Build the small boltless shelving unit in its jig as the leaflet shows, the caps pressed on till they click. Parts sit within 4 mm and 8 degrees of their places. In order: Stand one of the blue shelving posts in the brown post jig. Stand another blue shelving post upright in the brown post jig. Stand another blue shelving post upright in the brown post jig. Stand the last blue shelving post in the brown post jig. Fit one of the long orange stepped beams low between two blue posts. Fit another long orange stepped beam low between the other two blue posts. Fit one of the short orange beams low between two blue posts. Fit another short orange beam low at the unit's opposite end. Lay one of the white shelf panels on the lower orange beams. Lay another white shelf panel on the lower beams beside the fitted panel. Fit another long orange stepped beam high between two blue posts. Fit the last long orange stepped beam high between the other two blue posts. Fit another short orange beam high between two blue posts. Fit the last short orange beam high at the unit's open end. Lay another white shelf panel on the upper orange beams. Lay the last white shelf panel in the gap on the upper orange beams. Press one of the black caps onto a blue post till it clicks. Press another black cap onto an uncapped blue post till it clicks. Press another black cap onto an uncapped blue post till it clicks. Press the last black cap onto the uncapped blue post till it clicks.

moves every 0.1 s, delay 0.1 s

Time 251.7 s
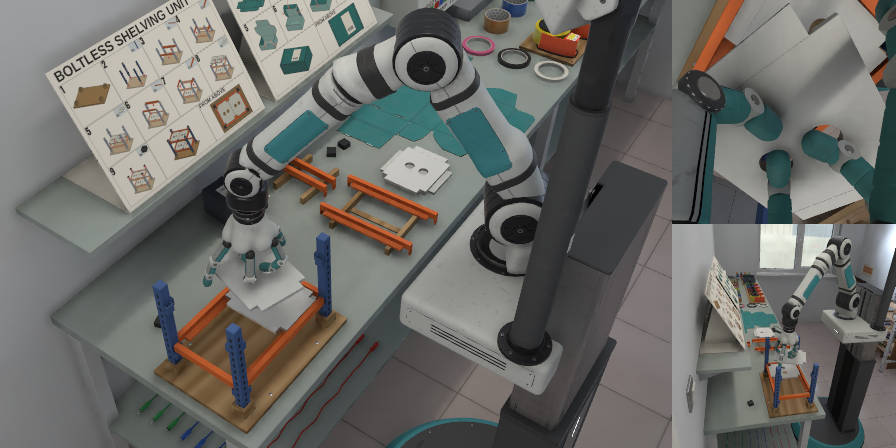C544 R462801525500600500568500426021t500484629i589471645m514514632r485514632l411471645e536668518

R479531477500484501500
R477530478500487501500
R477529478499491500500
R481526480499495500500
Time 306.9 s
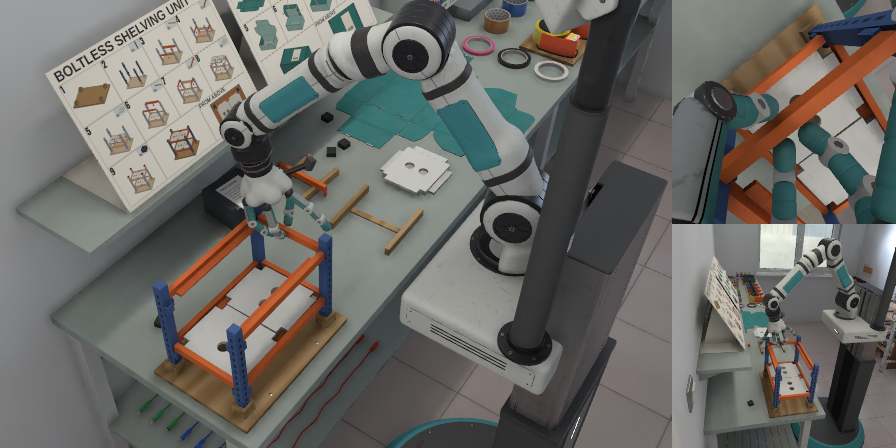C544 R477792551525596491443507418024t500480646i599468640m512516646r488516646l397466638e537668531

R502496501i509497493r500499500
R502492500i506498494
R502488500500501501500t500501500i505498496m499499500r501498500l497499497
R505486503501505502500t500503499i502499498m498498499r502497499
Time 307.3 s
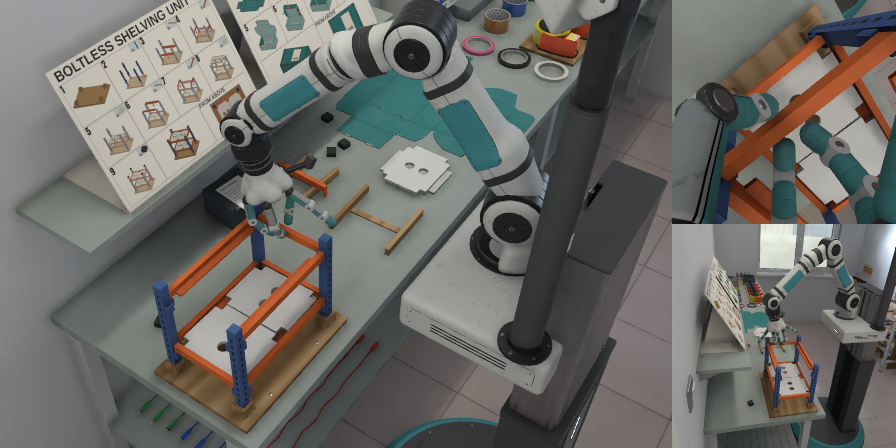C544 R477789552525596491443507418024t500480647i611464631m512516647r488516647l389464631e539667530

R509487507503510502500t500501500i502499499m499499500r501499500
R513488512505515503500l497499497
R516491517506519504500
R517496524507523504500
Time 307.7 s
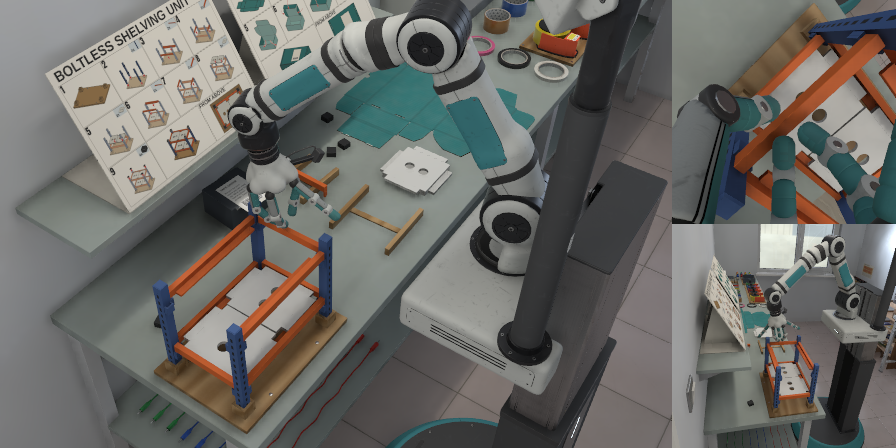C544 R481785555520598492429508430021t500481646i613463629m511515647r489515647l389464631e547663530

R515502530508526504500i501500499
R511509534508529503500
R508515536507531502500
R506519537507532503500
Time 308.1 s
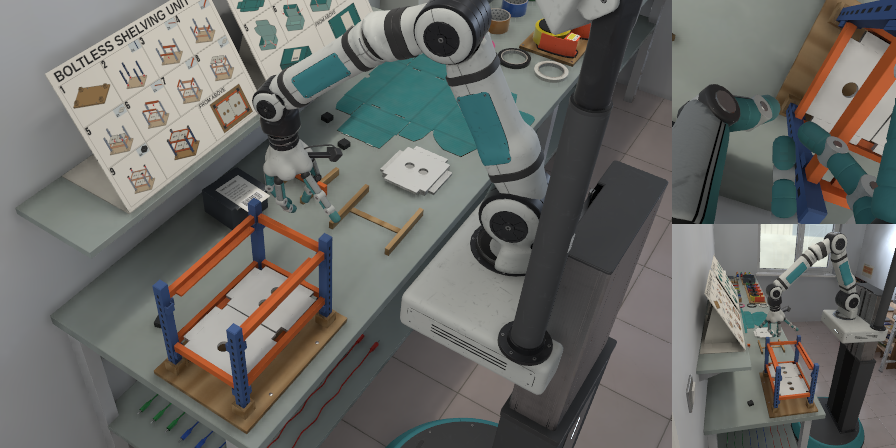C544 R485786566513599496409510459021t500481646i611464631m511515647r489515647l388463630e550662532

R505520538508534503500
R504521537507534503500
R503521537507534504500
R503522537507535504500
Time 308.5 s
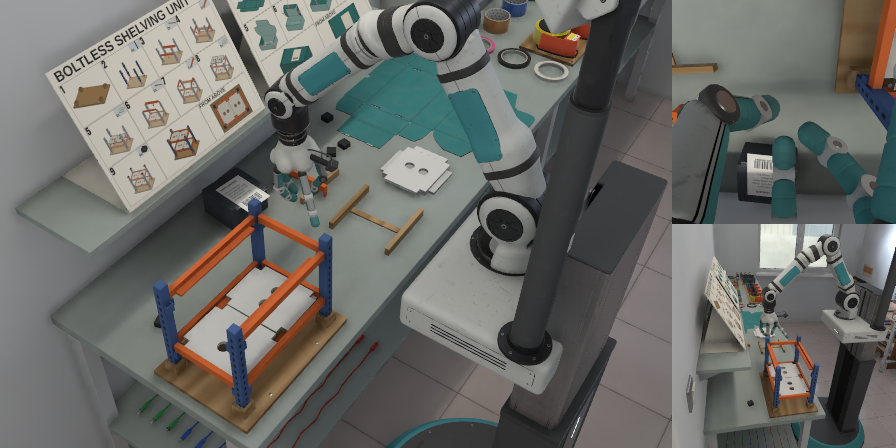C544 R487795583508600501401508508021t500481646i611464631m511515647r489515647l388463630e546666540

R503522536506535505500
R503522536506535506500
R504522536506534506500
R503521537505534506500
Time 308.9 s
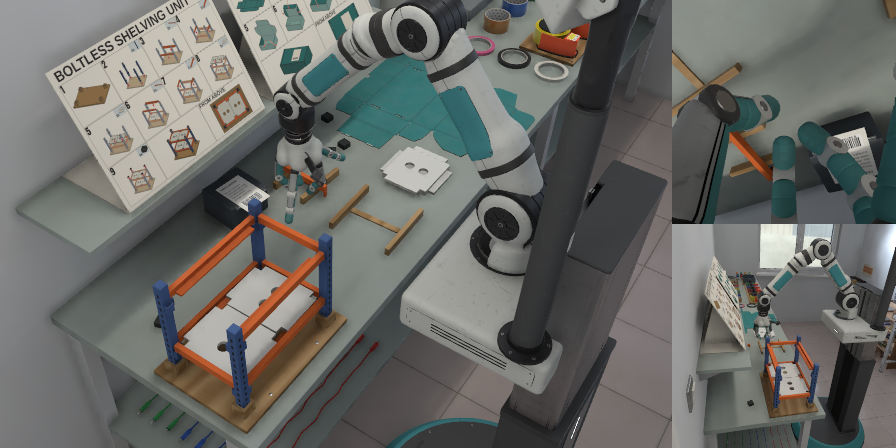C544 R487806601503600507422498562021t500481646i611464631m511515647r489515647l388463630e542673551

R503522536504535507500
R503522536504535508500
R503522536504534508500
R503522536503534508500
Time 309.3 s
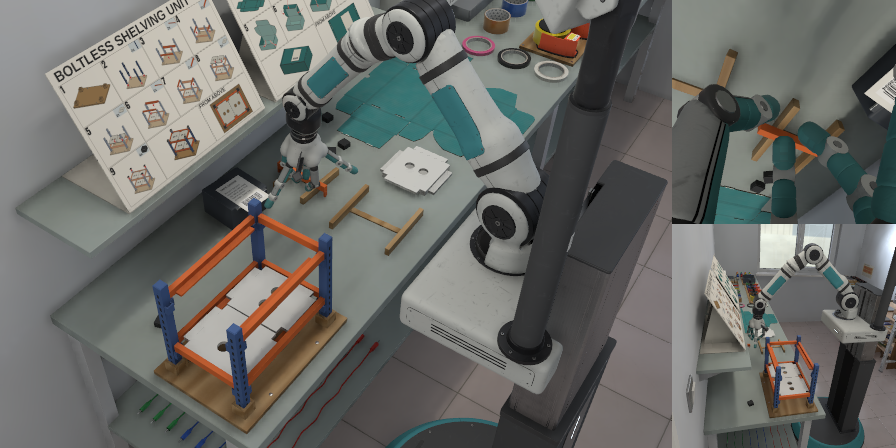C544 R488816616498599513463487592021t500481646i611464631m511515647r489515647l388463630e539681560

R503522536503534508500
R503522536503534509500
R503522536502534510500
R503522535502534511500
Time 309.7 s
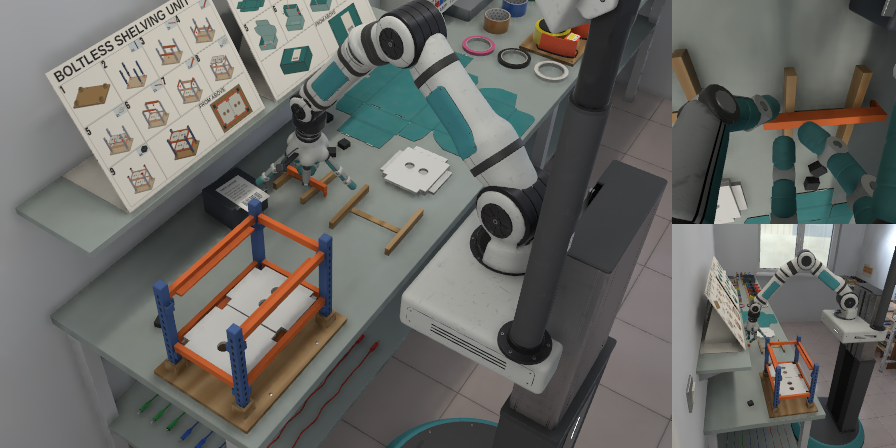C544 R488826632494598518515483597021t500481646i611464631m511515647r489515647l388463630e538691570

R503521534502533511500
R502517528501527509500
R502512521500520507500
R501506511501511504500
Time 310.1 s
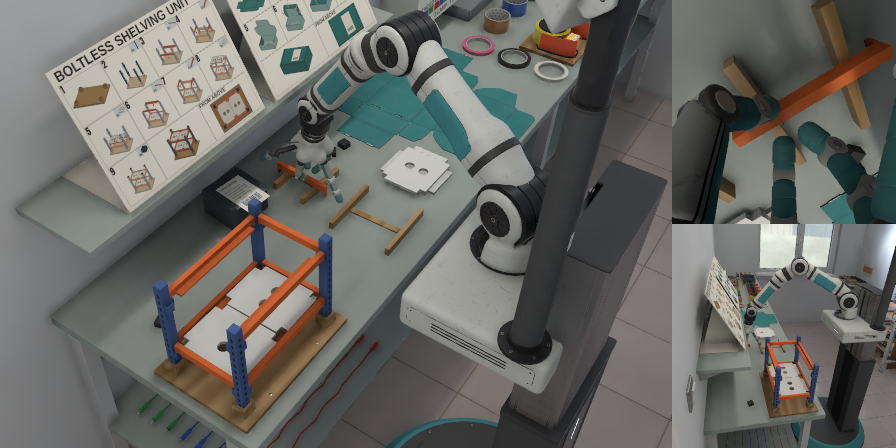C544 R488834646489597523557487581021t500481646i611464631m511515647r489515647l388463630e538700577

hold
R501499499
hold
R501499500
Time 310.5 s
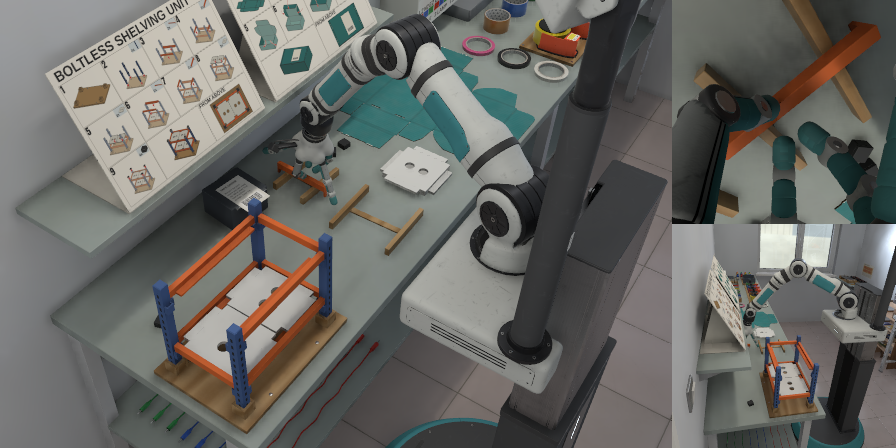C544 R489836648489596524562488577021t500481646i611464631m511515647r489515647l388463630e538701577

hold
hold
R500499499
hold
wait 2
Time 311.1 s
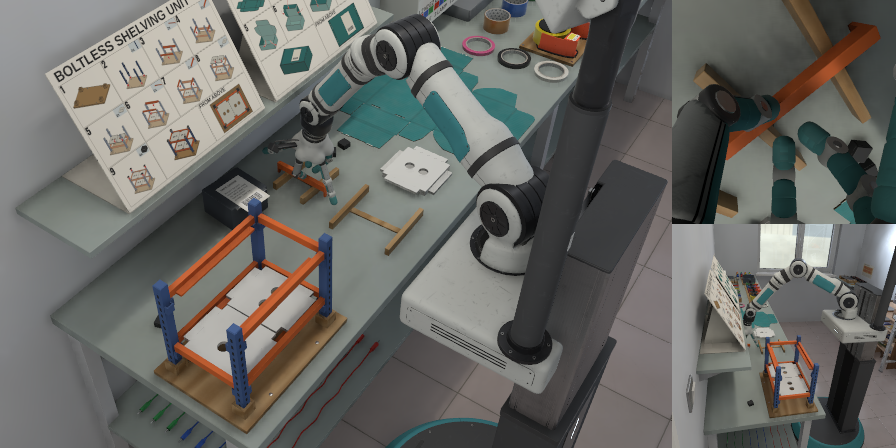C544 R488836648489596525562488577021t500481646i611464631m511515647r489515647l388463630e538701577

R501504499
R501510499
R500511499499500500500
R500508499
R501506499
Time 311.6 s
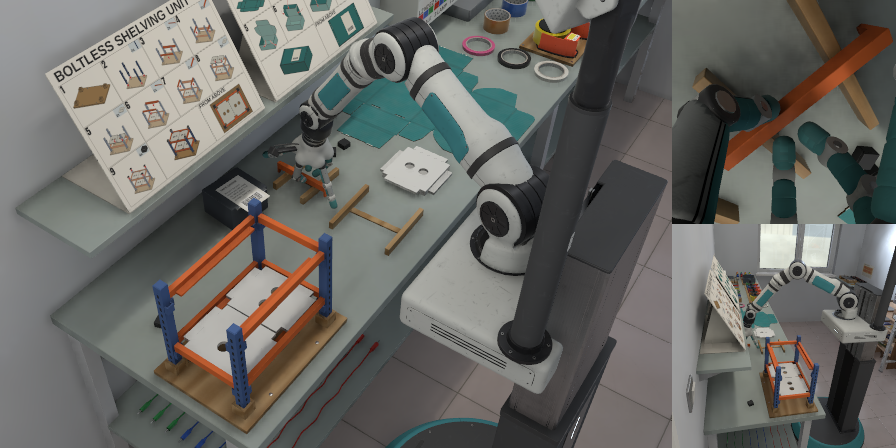C544 R488839648489596524562488577021t500481646i611464631m511515647r489515647l388463630e537704578

R501504499
hold
R501499500
Rt500501500m499499500r501498500l499500499
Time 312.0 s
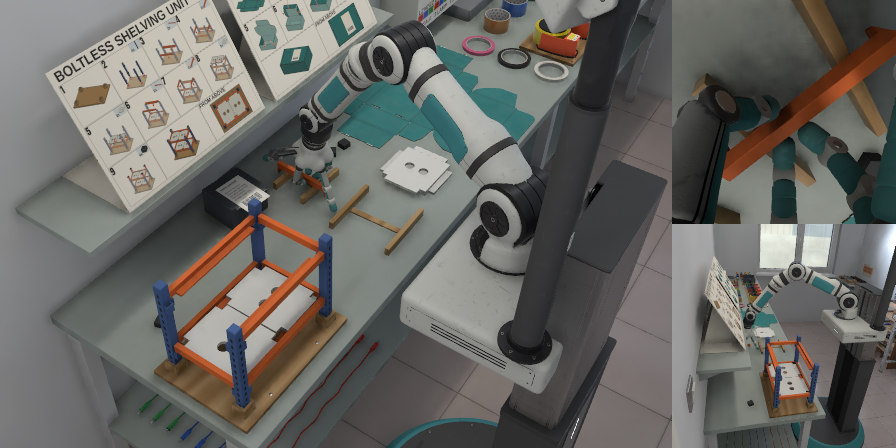C544 R488841648489596524562488577021t500481646i611464631m511515647r489515647l388463630e537705579

Rt500505500m497496500r503496500
Rr503495500
Rt500505500m497496500r504495500
Rt500505500m497495500r504495500
Rt500500499m497495500r501499499
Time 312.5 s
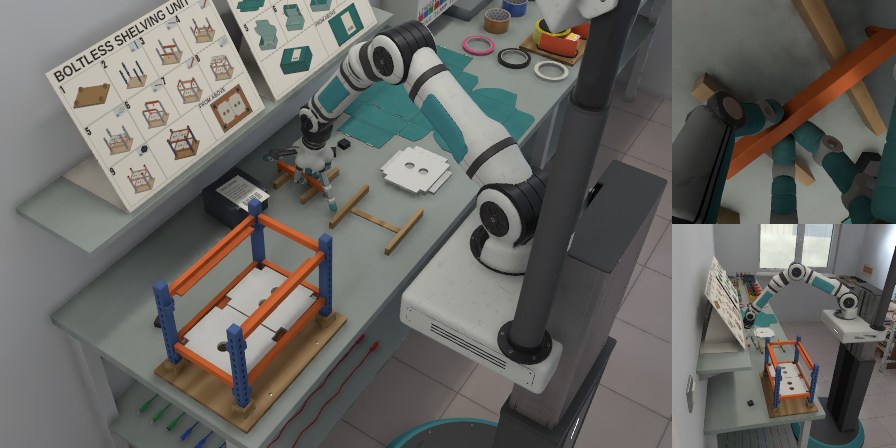C544 R488841648489596524562488577012t500486647i611464631m509512647r492511648l389464631e537705579

Rt500506496i501500499m497495496r504494495l499500499
Rt500517489i499500501m491487490r510486489l501500501
Rt500527481i496501504m487482483r514480483l504501503
Rt500529479i494502505m486481483r514479483l506502505
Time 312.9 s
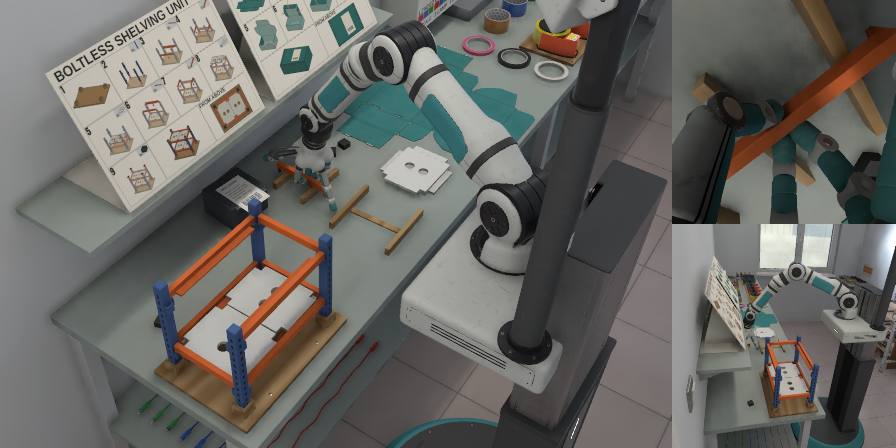C544 R488841648489596524562488577008t500487646i610464632m507509646r494509646l390464632e537705579

Ri493502506l507502505
Rt500527480i494502505l506502505
Ri494502505r513479483l506502504
R501497499i496501503l506502504
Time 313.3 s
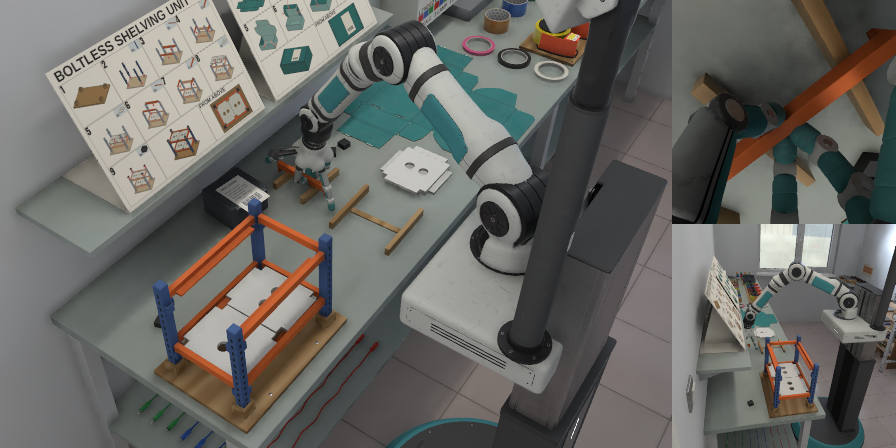C544 R488841648489596524562488577007t500488646i604466637m506509646r494509646l397466637e537705579

R501494499
R501491499r512479483l505502503
R501489500m488481484l505502503
R501486500
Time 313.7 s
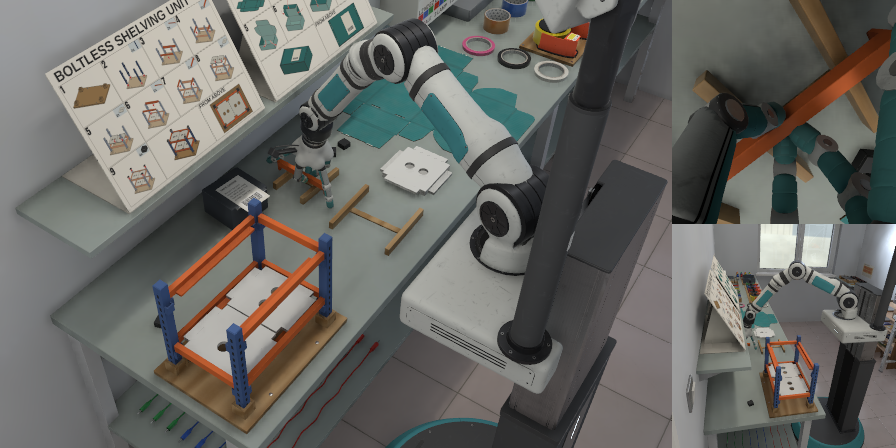C544 R488839648489596524562488577007t500488646i600467640m506509646r494509646l403468641e537703578

R501484499l504501502
R500489499
hold
R501499500m488480484r512478484l502501501
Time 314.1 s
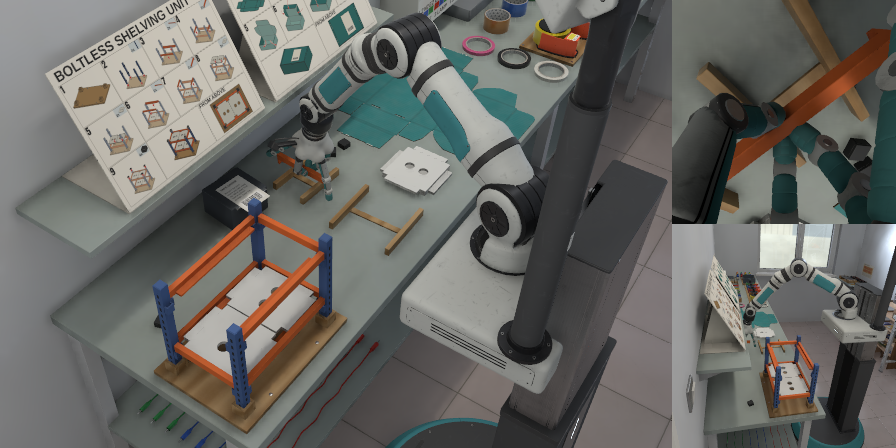C544 R488834648489596524562488577007t500488646i600467640m506509646r494509646l408470644e538700577

hold
hold
Rr511478483l502501501
R499493491
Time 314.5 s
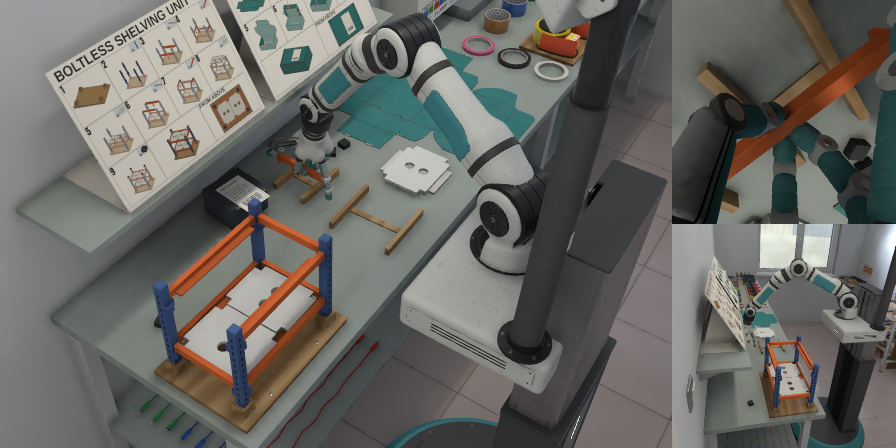C544 R488834648489596524562488577007t500487646i600467640m506509646r494509646l409471645e538700577

R497483477
R496473463500499500500
R495467453499498500500
R494464448
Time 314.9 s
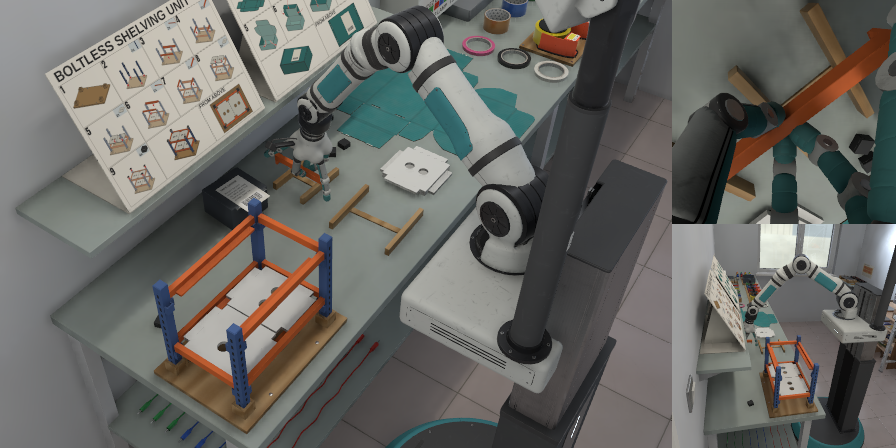C544 R487828639488596524562488578007t500487646i600467640m506509646r494509646l410471645e539692571

R494463447498499500500
R494464447498499500500
R494464447498499501500
R494463447t500527479r510478483
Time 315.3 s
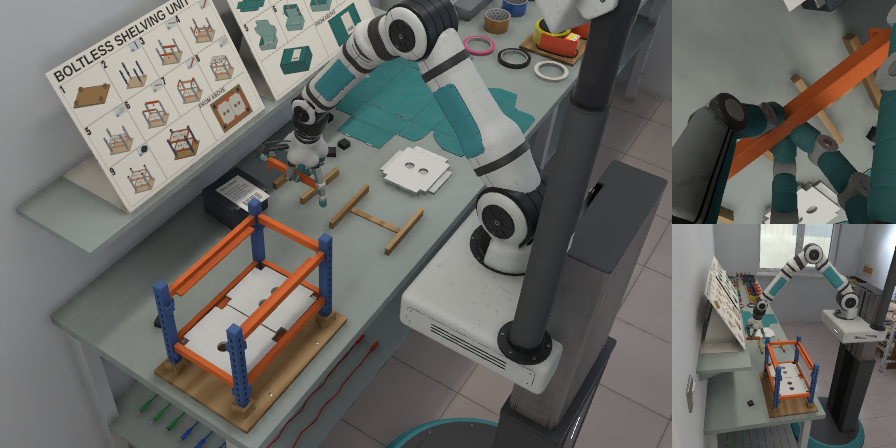C544 R484811614488597522560490579007t500487646i600467640m506509646r494509646l410471645e543673552

R494463447498498500500
R494463448
R493463448498499500500
R491462449
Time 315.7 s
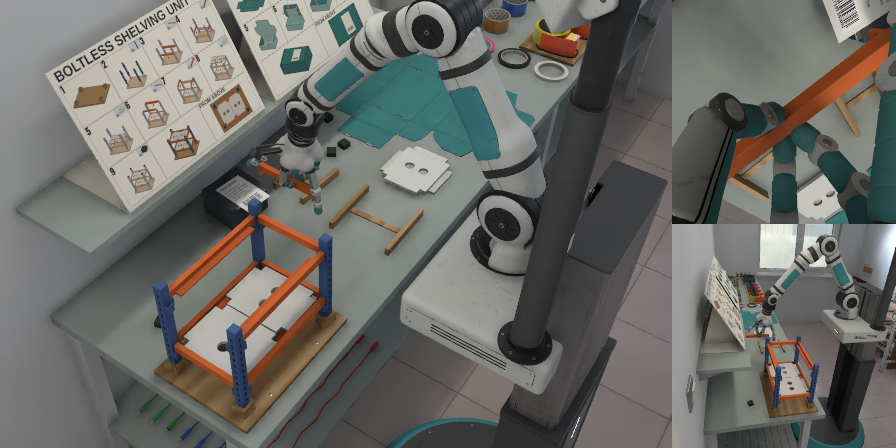C544 R481796592487597520559491581007t500488646i600467640m506509646r494509646l410471645e551662536

R489462450498499500500
R487463450498499501500
R484465449m489480484r509477484
R482469447498500501500
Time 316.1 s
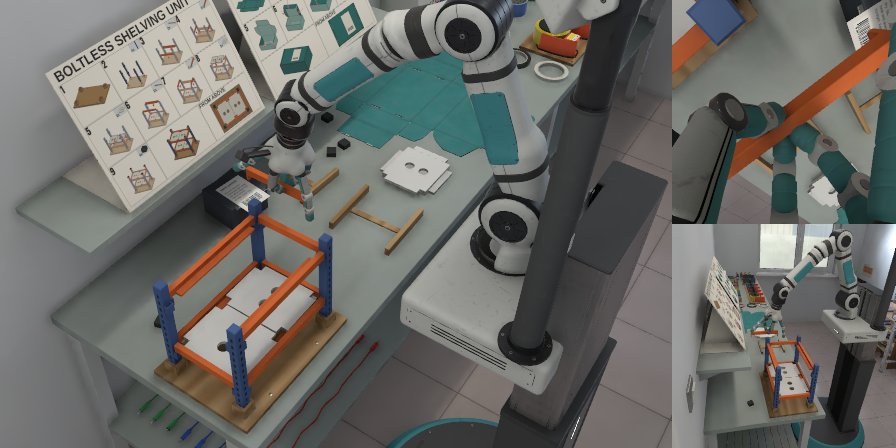C544 R476780570485597519558493581007t500488646i600467640m506509646r494509646l410471645e560657524

R480475445
R479480444499500501500
R478484443499500501500
R479486442498500501500
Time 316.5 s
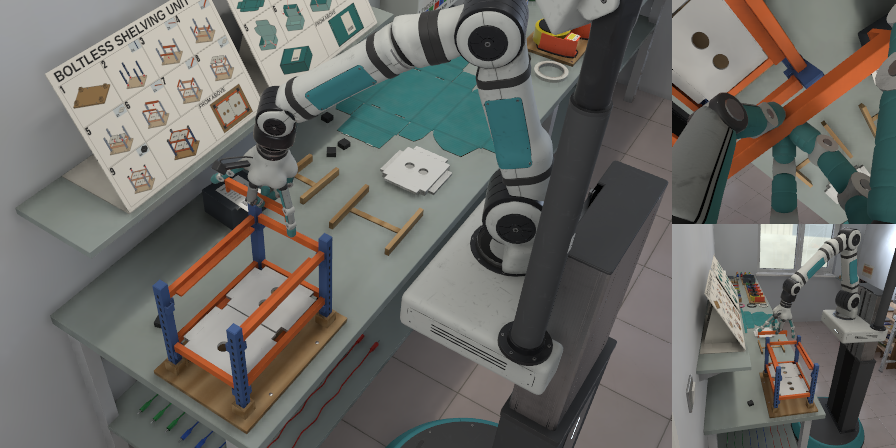C544 R469771549485597518558494581007t500487646i600467640m506509646r494509646l410471645e562656519

R479487442498500501500
R479488442
R479488442499500501500
R479489442
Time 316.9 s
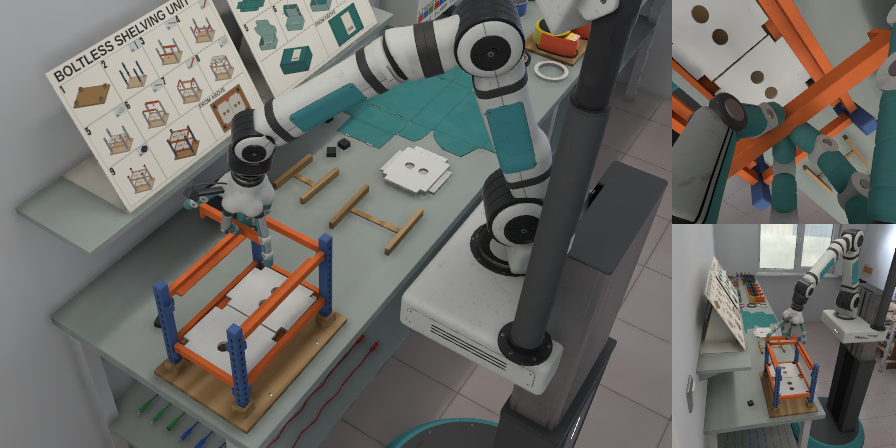C544 R458765521484597517558496581007t500487646i600467640m506509646r494509646l410471645e558657512

R479490442498499501500
R480497445
R482507451
R487518464499500501500m490479484r508477483
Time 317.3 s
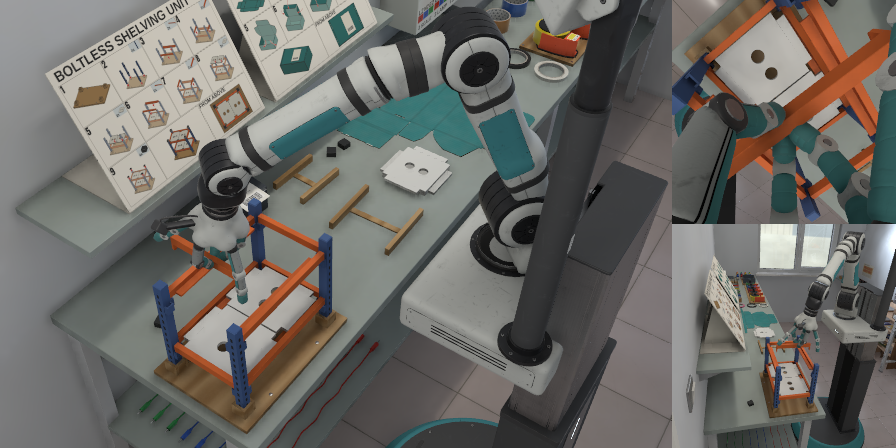C544 R449763496483597515558497582007t500487646i600467640m506509646r494509646l410471645e549661506

R494525482
R500522496
R502511501
hold
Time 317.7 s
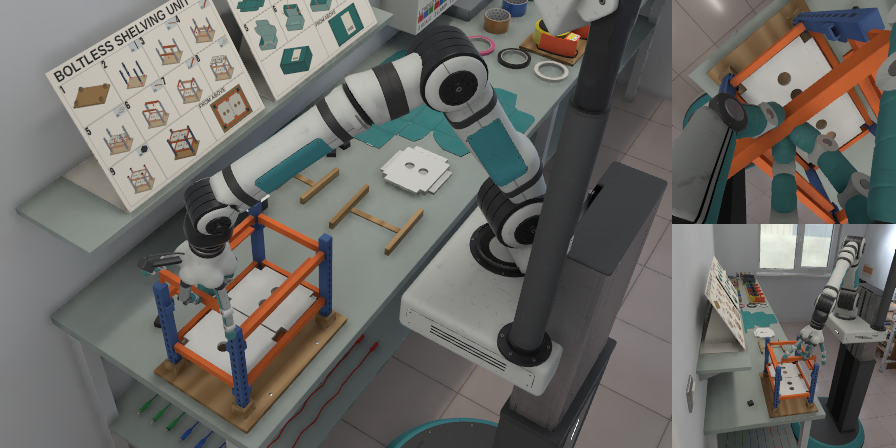C544 R446772489482597515558498582007t500487646i600467640m506509646r494509646l410471645e544663503

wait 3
Rr507477484
hold
R503498501
hold
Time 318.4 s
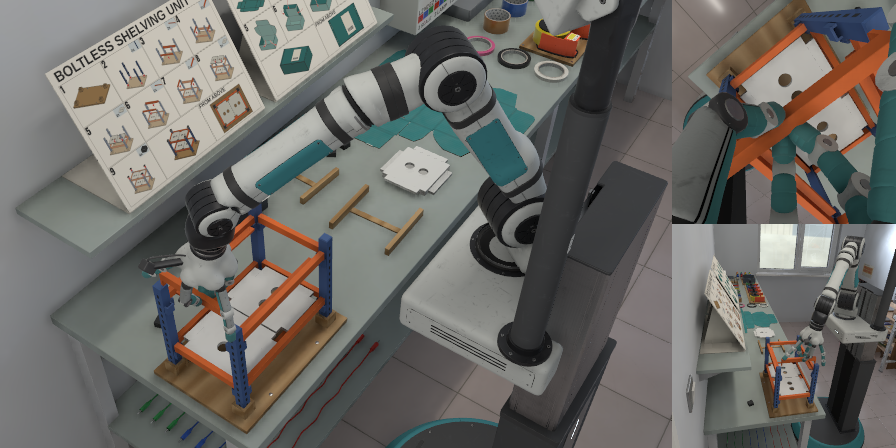C544 R446773489482597515558498582007t500487646i600467640m506509646r494508646l410471645e544663503

R502499500
R501499500
hold
R501499500501499500500
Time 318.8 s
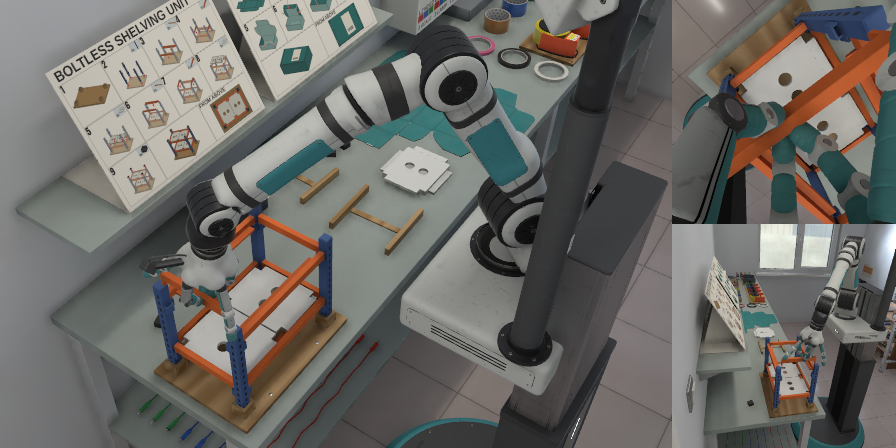C544 R446773489482597515558498582007t500487646i600467640m506509646r494508646l410471645e544663503

R501501500502498499500
R501503500
R502504501
R502504501
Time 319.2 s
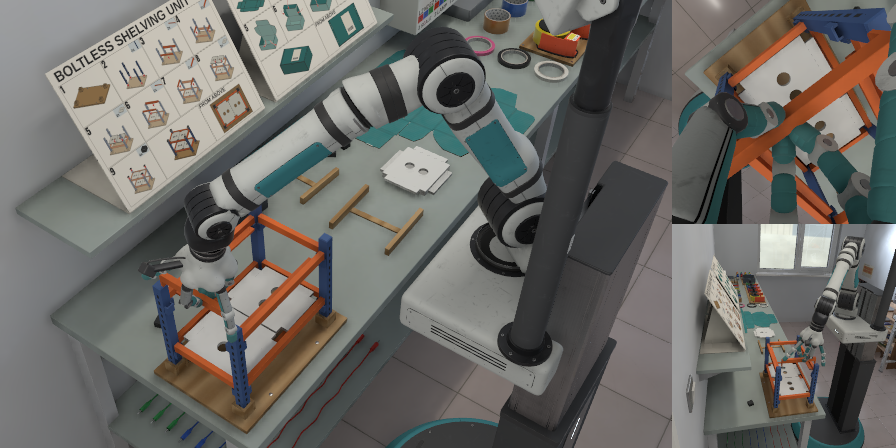C544 R446774489483597516556496583007t500487646i600467640m506509646r494508646l410471645e543664503

R502504501t500528479m491479485r507477485
R501504500
R501504500
R502505500
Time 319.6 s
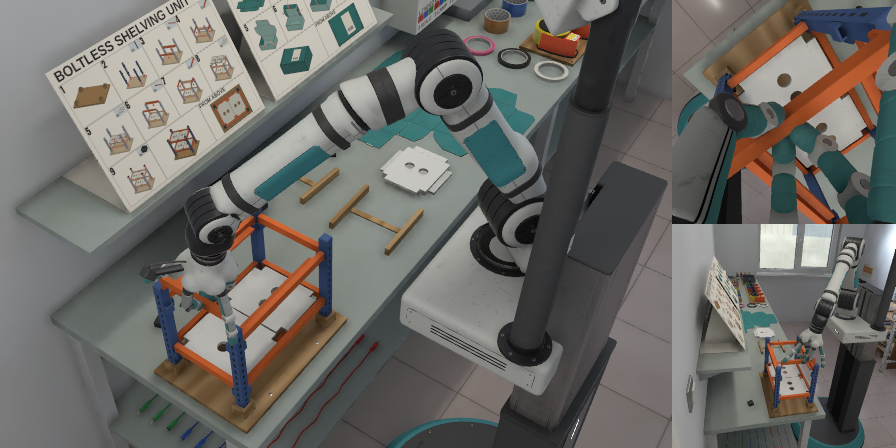C544 R446776489483597516556496583007t500487646i600467640m506509646r494509646l410471645e542664502

R502505500
R502505500
R501504500
R501504501
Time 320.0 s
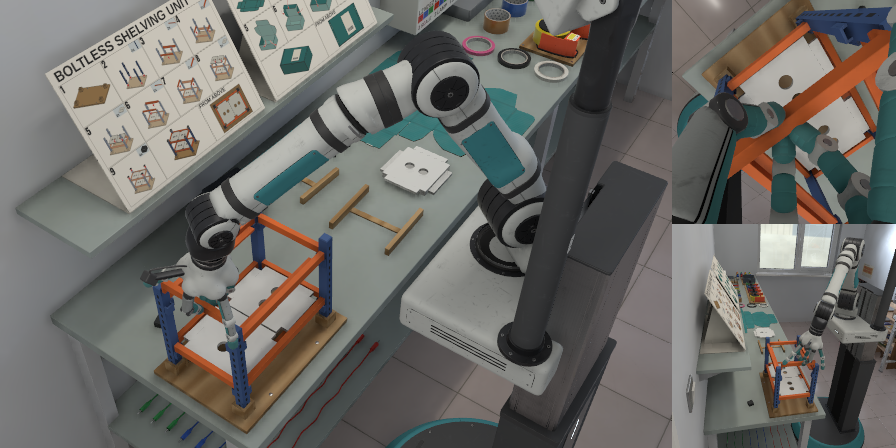C544 R446779489483597516556496583007t500487646i600467640m506509646r494509646l410471645e541665502

R501504501
R502505500
R502504500
R502504500
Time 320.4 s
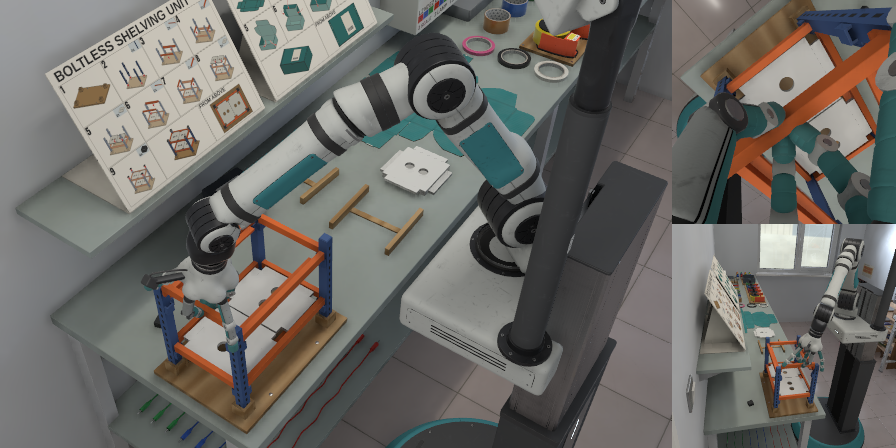C544 R446781489483597516556496583007t500487646i600467640m506509646r494509646l410471645e540666502

R502505501
R502505500
R502505500t500528478m492479485r506476484
R502504500
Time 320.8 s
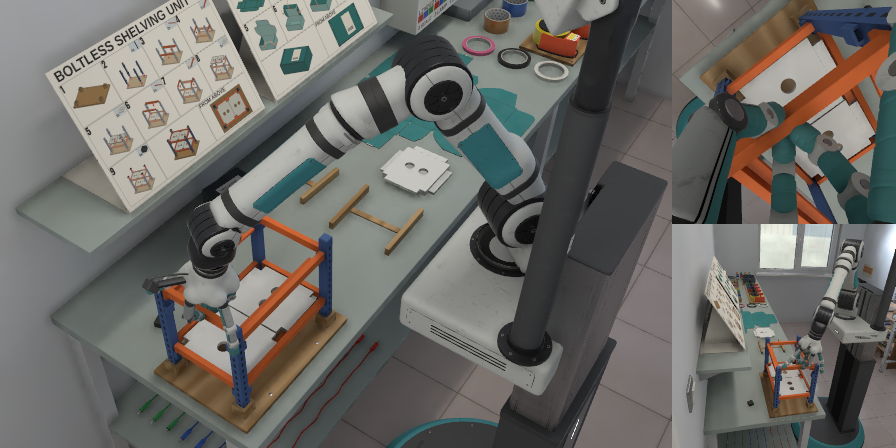C544 R446784489483597516556496583007t500487646i600467640m506509646r494509646l410471645e539666501

R501504501
R501504501
R502505500
R502505500
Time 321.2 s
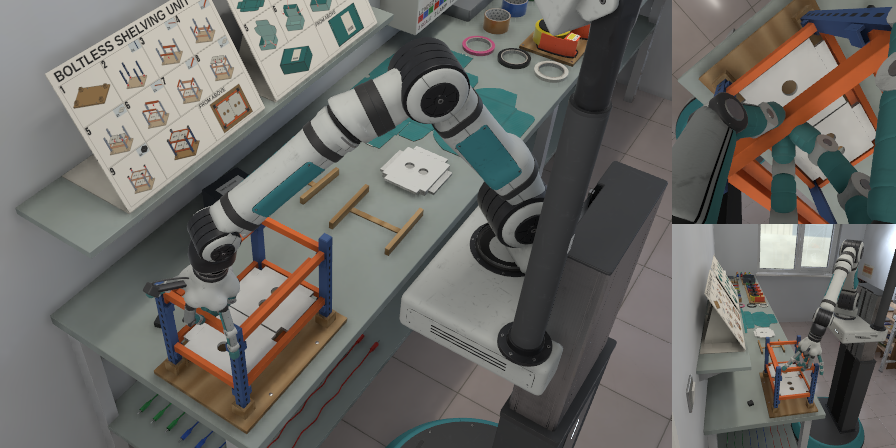C544 R446786489483597516556496583007t500487646i600467640m506509646r493509646l410471645e538667501

R502504500
R501504501
R501505501
R501505500
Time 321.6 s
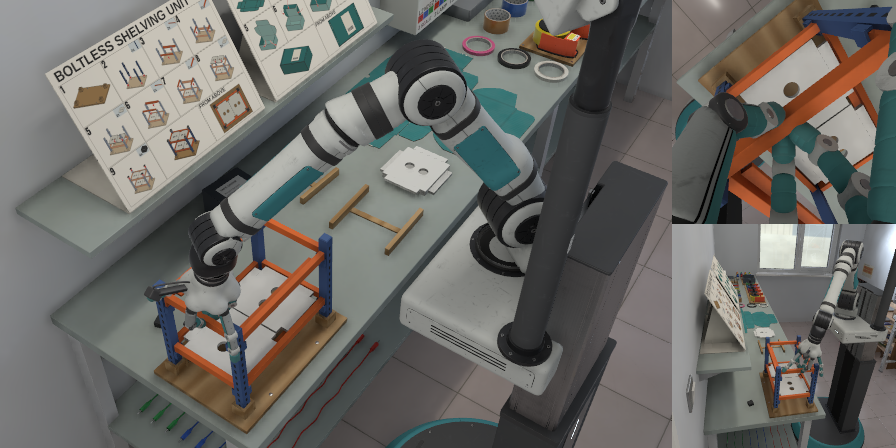C544 R446788489483597516556496583007t500487646i600467640m506509646r493509646l410471645e537668501

R502504500
R502504500
R502504500
R502503500m493479485r505477485
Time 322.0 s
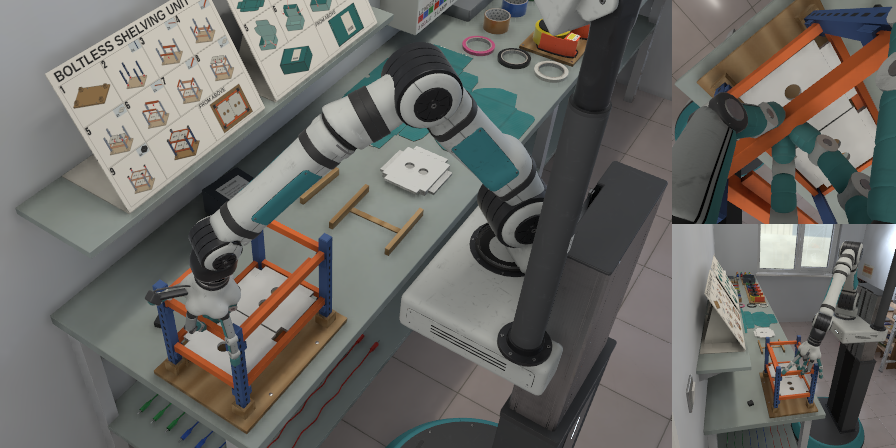C544 R446791489483597516556496583007t500487646i600467640m506509646r493509646l410471645e536669501

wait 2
Rt500521486m494486491r505484490
Rt500506497m498495498r501495498
Rt500499500m501500500r499500500
Rr499500500
R501501501t500500499m501501499r499500499
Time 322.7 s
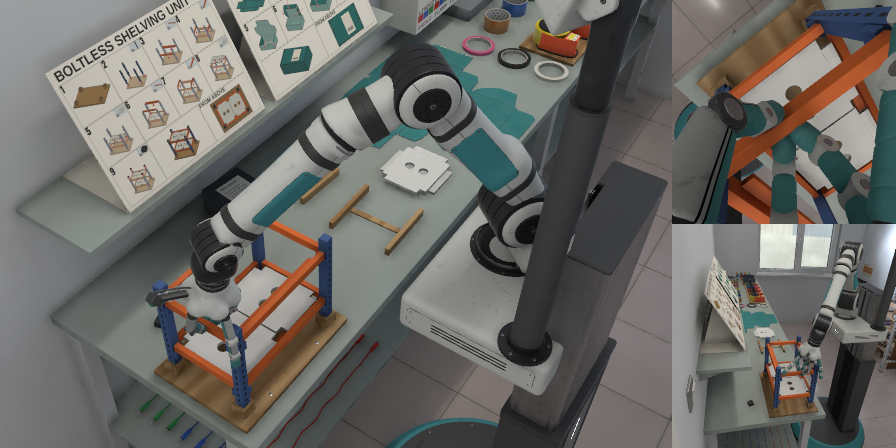C544 R446792489483597516556496583010t500485647i600467640m507510646r493510647l410471645e536669501

Rt500500499r499500499
Rt500498499m502503499r498502499
Rt500495500i505499496m504505500r495506500l491497495
Rt500493500i506498496m504506501r495507500l487495492
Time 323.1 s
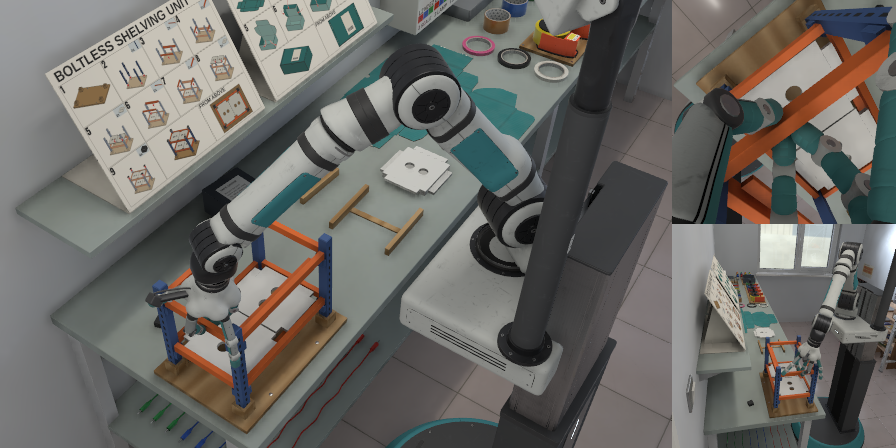C544 R446792489483597516556496583014t500484646i600467640m508512645r492511646l410471645e535669501

Rt500496501m503504501r497505501l487495492
R502498500t500500501i509497492m501501501r499502501l487496491
R502496500i509497492l489496491
R502494500l491497493
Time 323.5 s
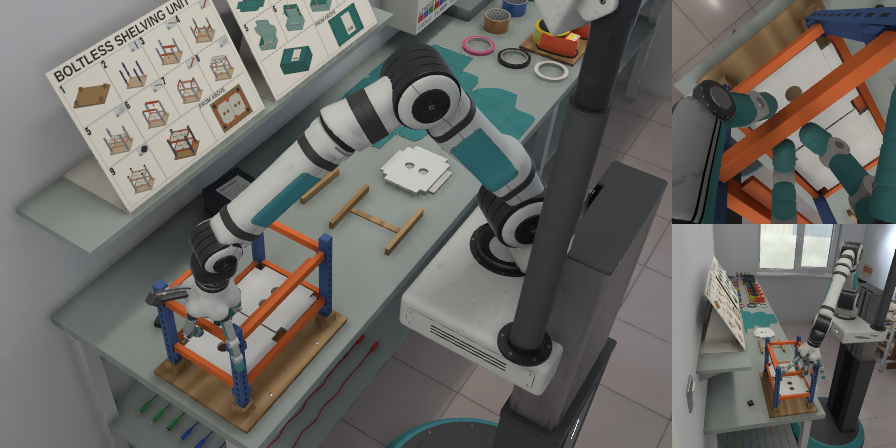C544 R446792489483597516556496583025t500479647i605466636m512516646r488517646l397466637e535669501

R501490500
R504486503
R514484514499500501500l499500499
R524484525
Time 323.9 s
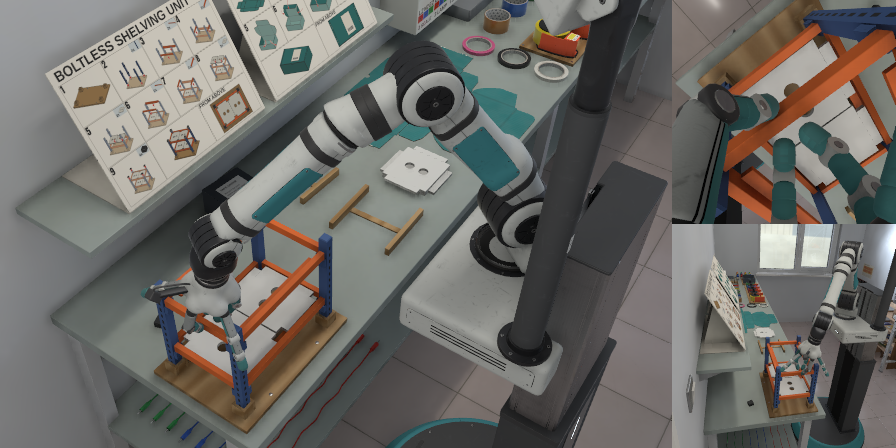C544 R447788490483597516556496583024t500480647i612463630m512516646r488517647l388463630e540666502

R529486533498499501500
R530490536
R529494537498500500500
R526496534
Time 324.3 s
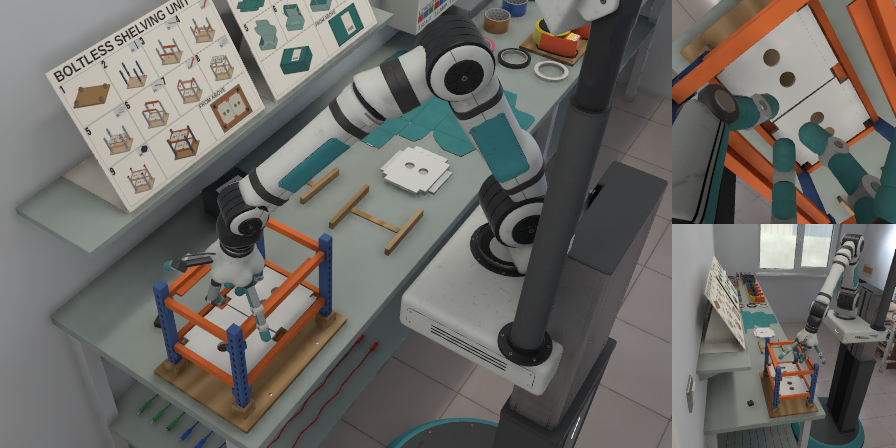C544 R459783504481597513555499583024t500480647i612463630m512516646r488517647l388463629e552659509

R516497521
R506498507500500500500
hold
hold
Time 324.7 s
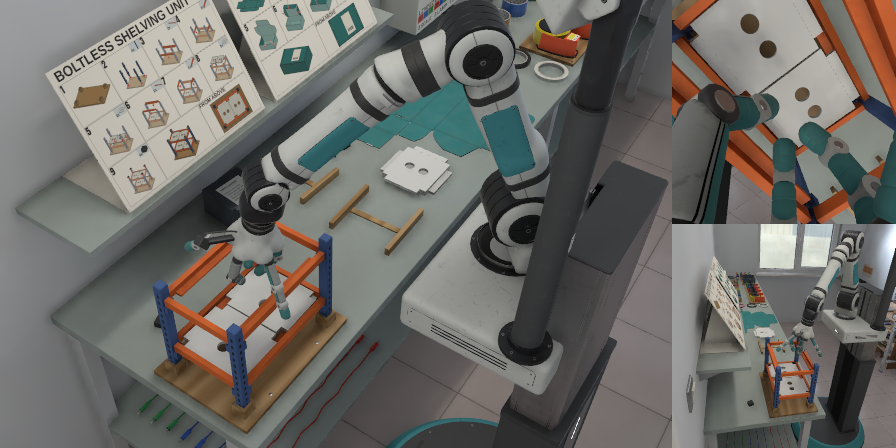C544 R464782511481597512555501583024t500480647i612463630m512516647r488517647l388463629e555658511

Rt500499500m501501500
Rt500488504m507510504r493509504
Rt500465507m521529507r479528507
Rt500447504m531543504r468543504
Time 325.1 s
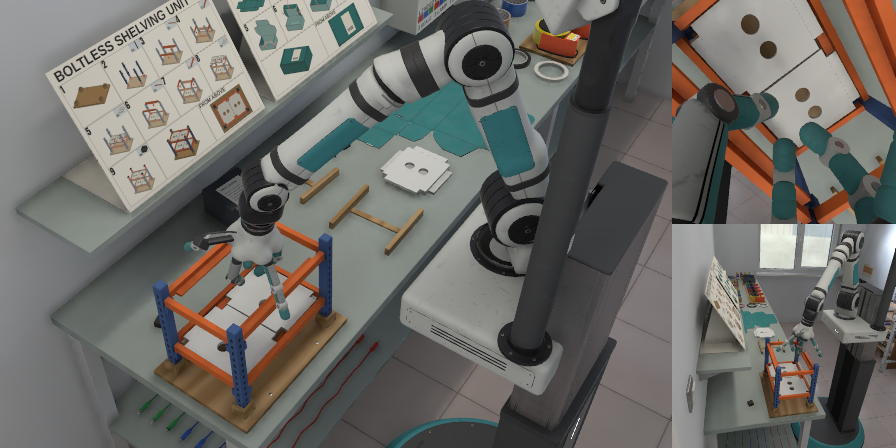C544 R464782511481598512555500583035t500474649i612463630m515521649r485521649l388463629e555658511

Rt500447498m532544498r468544498
Rt500462493m524533493r476533493
Rt500479493
hold
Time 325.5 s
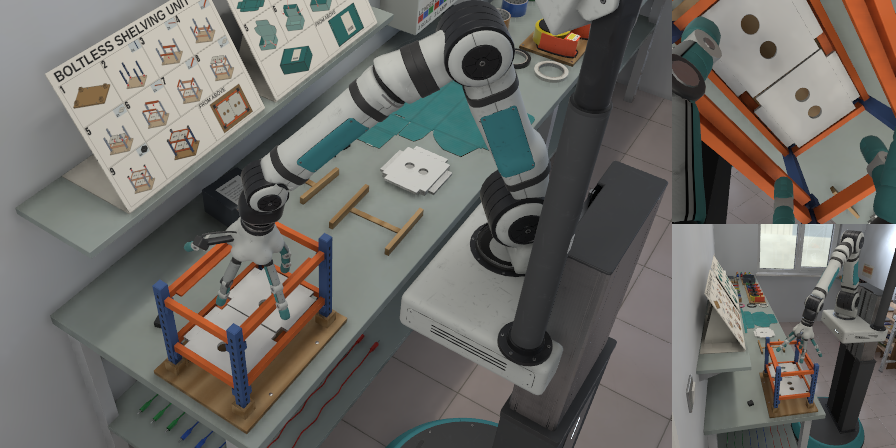C544 R464782511481598512555500583152t500415649i612463630m549567649r451567649l388463629e555658511

hold
Rt500499500
Rt500503501
R507497510t500511501m498497500r502497500
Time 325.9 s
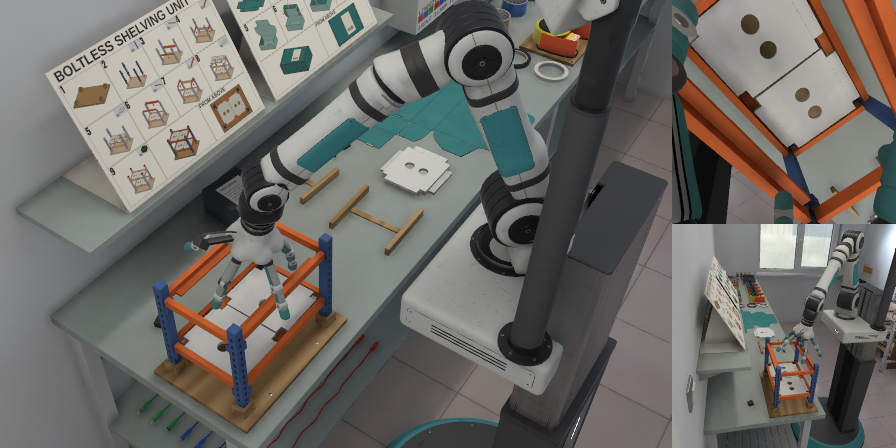C544 R464782511481598512555500583158t500409646i612463630m552572647r447572647l388463629e555658511

R515493522t500513500m496494500r504494500
R523489535499501499500t500511500m494492500r506492500
R528487542498501499500t500507499m494491499r506492499
R531487546498500499500t500505500m494491500r506492500
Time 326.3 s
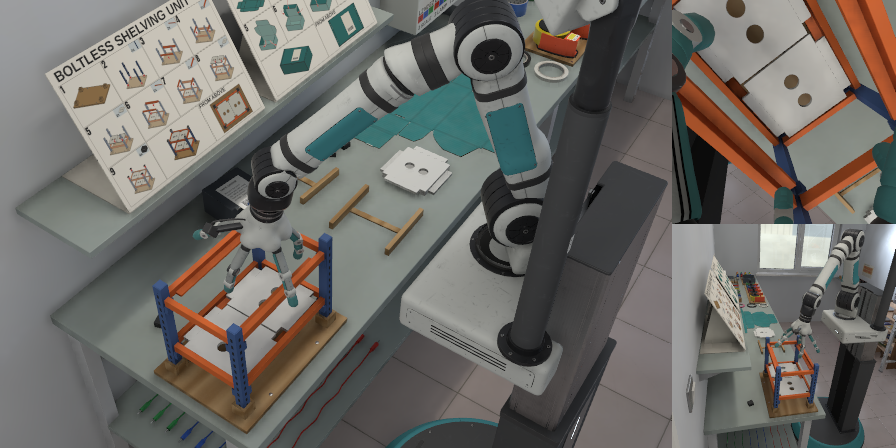C544 R470779522482598511556501583143t500423647i612463630m547565647r452565647l387463629e564655515

R531486546498500499500t500504500m494491500r506492500
R530487546499500498500t500505500m493491500r507491500
R530488546499500498500t500506500m493491500r507491500
R531489547499500498500t500507500m493491500r506492500
